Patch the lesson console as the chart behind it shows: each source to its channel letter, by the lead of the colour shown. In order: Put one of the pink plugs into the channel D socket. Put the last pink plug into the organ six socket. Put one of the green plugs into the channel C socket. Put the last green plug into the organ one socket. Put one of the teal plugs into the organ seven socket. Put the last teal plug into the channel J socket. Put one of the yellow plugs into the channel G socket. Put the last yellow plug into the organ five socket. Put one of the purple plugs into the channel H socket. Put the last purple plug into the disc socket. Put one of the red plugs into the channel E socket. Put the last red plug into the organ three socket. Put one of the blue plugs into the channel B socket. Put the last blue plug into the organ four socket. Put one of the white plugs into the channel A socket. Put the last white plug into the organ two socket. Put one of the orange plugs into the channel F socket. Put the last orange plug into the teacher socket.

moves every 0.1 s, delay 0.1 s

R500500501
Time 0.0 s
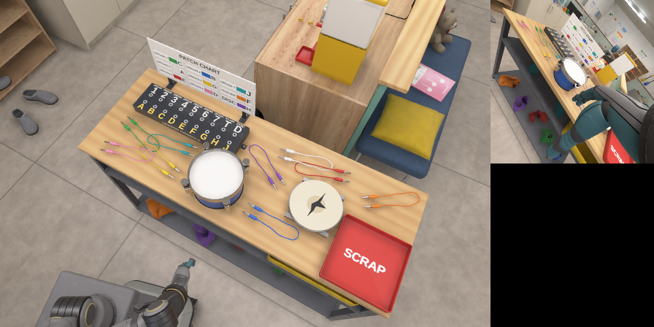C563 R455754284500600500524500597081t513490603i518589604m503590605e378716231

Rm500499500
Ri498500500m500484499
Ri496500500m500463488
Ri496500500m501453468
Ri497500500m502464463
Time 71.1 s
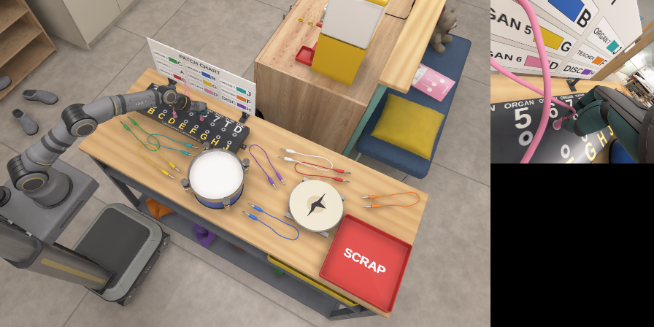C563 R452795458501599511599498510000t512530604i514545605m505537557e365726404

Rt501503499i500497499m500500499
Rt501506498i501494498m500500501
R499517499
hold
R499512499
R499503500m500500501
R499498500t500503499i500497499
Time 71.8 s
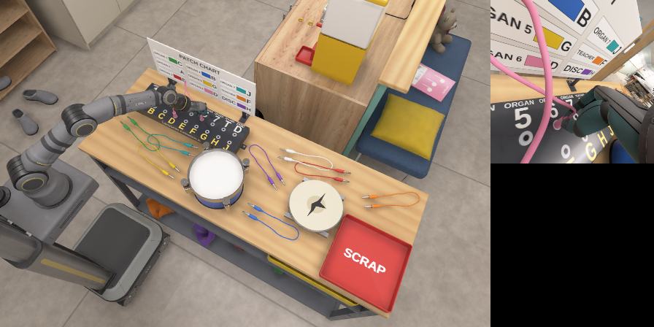C563 R452795458501599511599498510000t513530604i514546605m505537556e365726404

R499498500t499500500i500499500m500500499
R499496499t500499500i500501500m500500499
R499494499t500498500i500501500
R500487499t500497500i500501499
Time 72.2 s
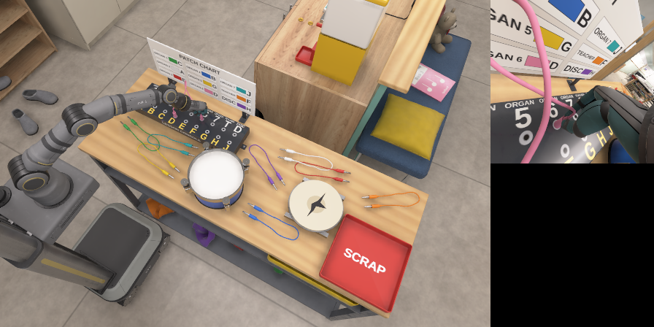C563 R452794458500600510599499510000t512530604i514547605m505537556e365726404

R500479500t500497500i500502499
R501472500t500494501i499508500m500500502
R501468499m500499503
R501471499m500498503
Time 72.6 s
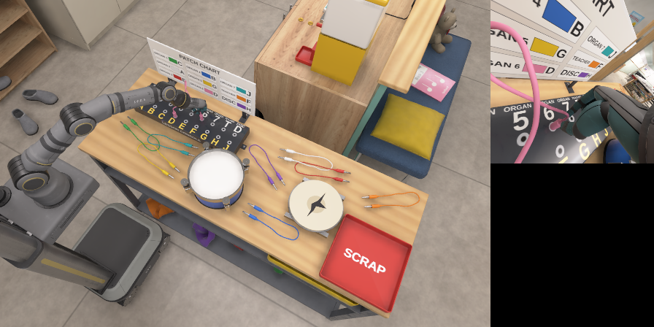C563 R451789458499600510599500510005t512526604i514550605m505537556e364724403

Rm500499503
R500491500t501498500m500500502
hold
Rm500501502
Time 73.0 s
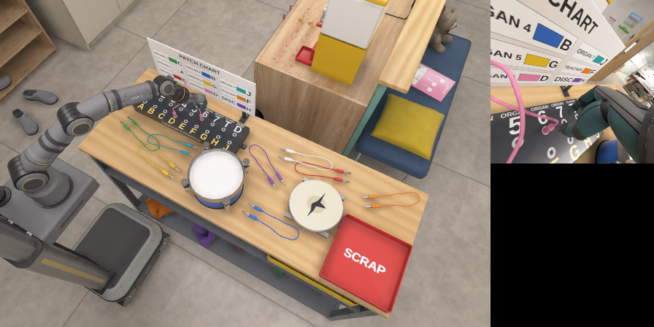C563 R452782458499600510599500510011t512523605i513556605m505535560e363722402

hold
R498500500
R489498499
R478494498
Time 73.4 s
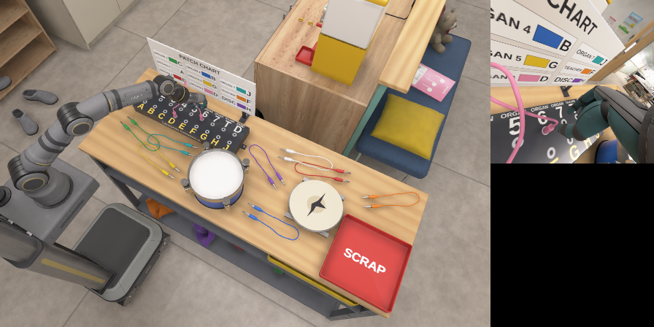C563 R452781458499600510599500510012t513521605i513557605m505536562e363722402

R465490497
R455486495500499501500
R453479494502498501500
R455470494504496501500
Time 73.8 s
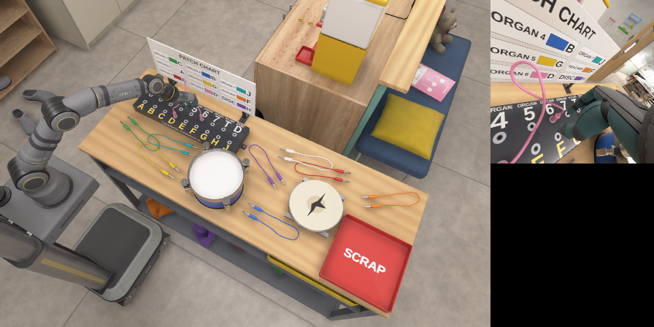C563 R441778457499599510599499511012t513521605i513557605m505536562e357713401

R463457495507493501500
R469448495509490502500
R471445495511488503500
R468449495512487503500
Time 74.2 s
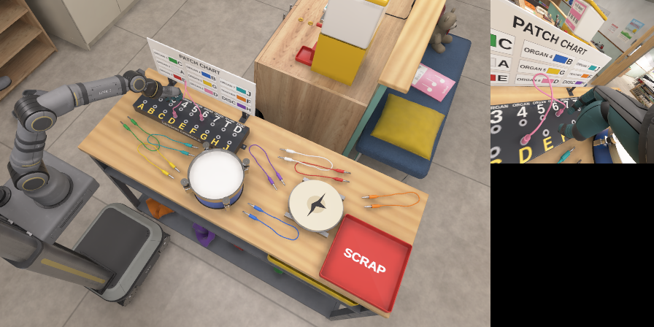C563 R428765455497598518598499518012t513521605i513557605m505536562e346701393

R458461494512486504500
R449474494513486504500
R439487493513486505500
R435497493513486506500
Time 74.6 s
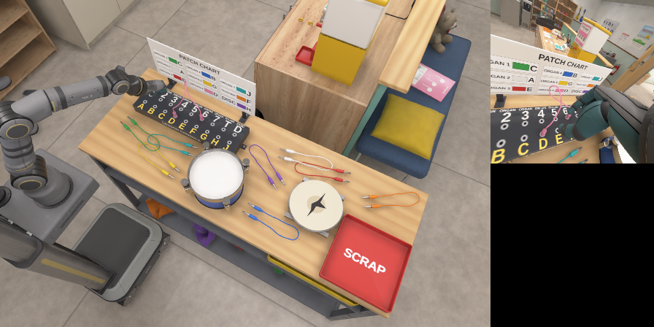C563 R414752454490595531594499533012t513521605i513557605m505536562e337693382

R438509493512486506500
R446520493512486507500
R460535495512486507500
R472549496512486507500
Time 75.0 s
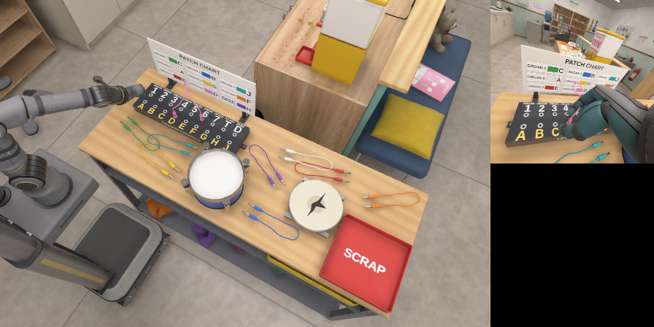C563 R394755452479589541588500547012t513521605i513557605m505536562e322690376

R483561497512486508500
R490569498512486508500
R494572498511486508500e567519503
R495572499510487508500e573528501
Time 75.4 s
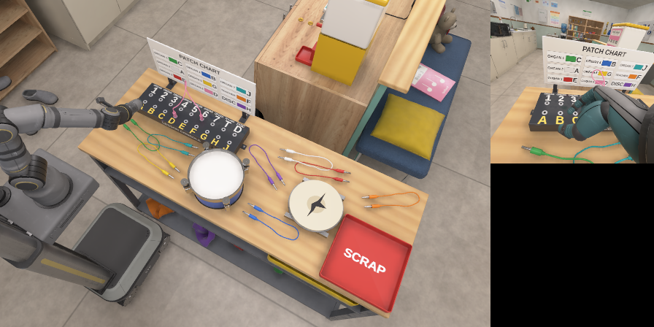C563 R387774451464580547580501561012t513521605i513557605m505536562e330691377

R495567499509489507500
R495561500507491506500
R496550500505494504500
R498538500503496502500
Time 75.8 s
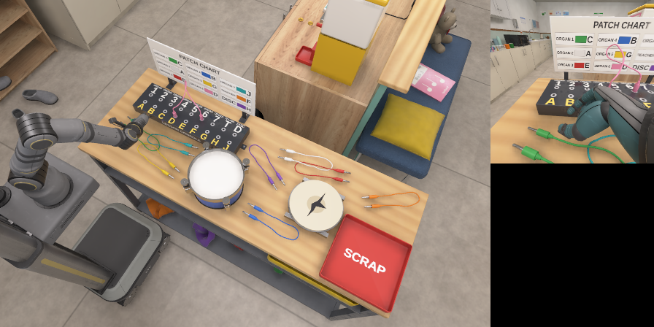C563 R385796451451572549571500570012t513521605i513557605m505536562e352700377

R499523499
hold
R500504500
hold
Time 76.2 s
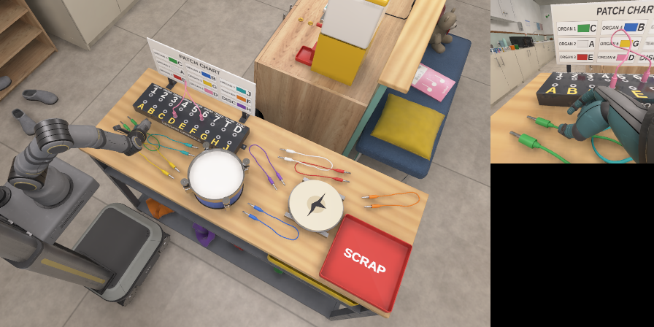C563 R385803450449571549570500572012t513521605i513557605m505536562e360707377

hold
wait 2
R494503506
R487506513
R479510520
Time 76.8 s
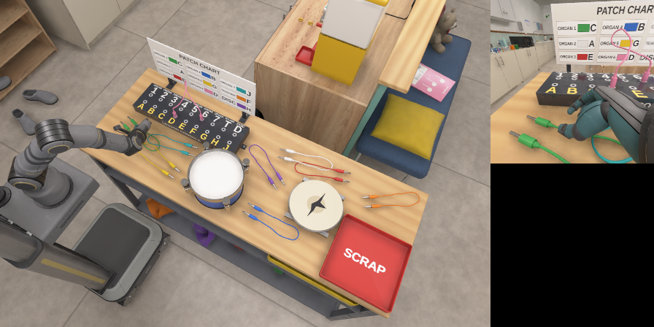C563 R385804451450571549570500572012t513521605i513557605m505536562e361707378

R477512522
R479514520
R485516514
R492516508
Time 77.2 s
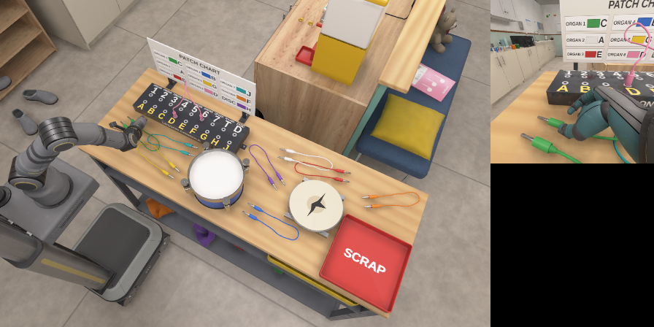C563 R378807457449571549570500572012t513521605i513557605m505536562e362709381

R497515504
R499511501
hold
hold
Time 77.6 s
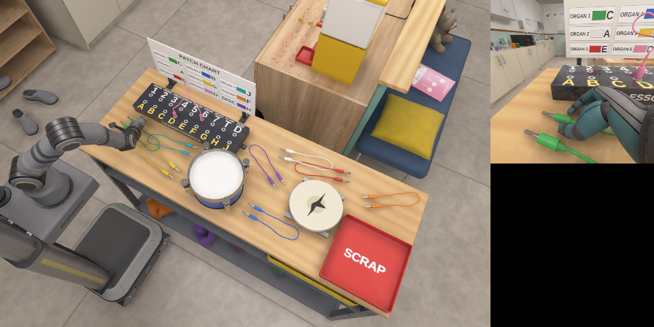C563 R376812459449571549570500572012t513521605i513557605m505536562e365713383

hold
Rt499505500i500495500
hold
Rt499505500i500495500
